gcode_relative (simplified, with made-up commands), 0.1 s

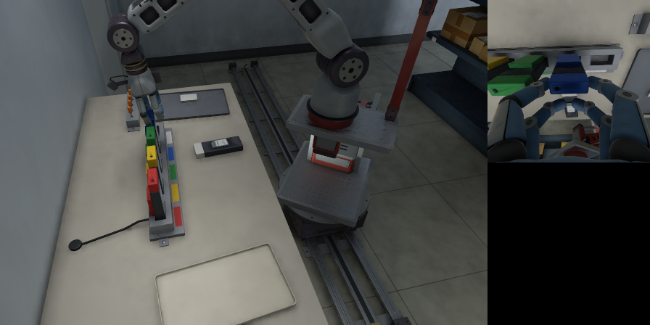R 661 -455 168, -8 11 -99, -80 -60 0, 52, tips 18 -33 147, 18 35 147, -18 12 142, -18 -12 142. Base. Camera 1335 142 744, -68 -31 -66, -42 91 0

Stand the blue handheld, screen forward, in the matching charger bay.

G91 G1 X0.0 Y0.0 Z0.0 A0.0 B0.0 C0.0 S36.8
M100 (thumb) 0.0 -6.4 2.5
M100 (index) 1.0 9.4 4.5
M100 (middle) 0.0 0.2 1.0
M100 (ring) 0.0 -0.2 1.0
